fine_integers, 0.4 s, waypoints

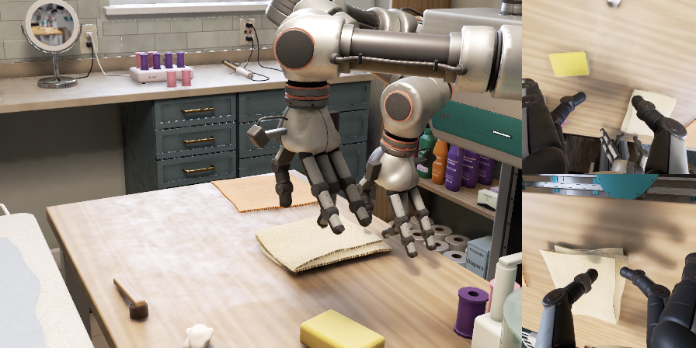R 402 67 56, 3 -21 -98, -16 96 -22, 32, tips 0 -26 145, 23 103 129, 0 24 146, -23 102 130. L 629 188 168, 0 1 -100, 12 -99 -1, 68, tips 0 44 145, 23 -100 131, 0 -43 147, -23 -100 131. Base. Camera 1076 928 506, -43 -84 -32, -89 45 1
40186,6729,5566,-2614,30969,-3408,3211,0,-2589,14467,2303,10251,12893,0,2393,14625,-2303,10158,13017,62904,18845,16808,-31274,-1919,1,6847,0,4361,14483,2303,-10038,13120,0,-4257,14670,-2303,-10046,13112,0,0,0

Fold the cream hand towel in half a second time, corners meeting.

40122,6691,2915,-2206,30966,-3367,3280,0,-2635,14479,2303,10255,12827,0,2437,14635,-2303,10309,12920,62894,18833,16813,-31278,-1918,4,6771,0,4360,14483,2303,-10335,12826,0,-4304,14655,-2303,-10332,12833,-2,16,4
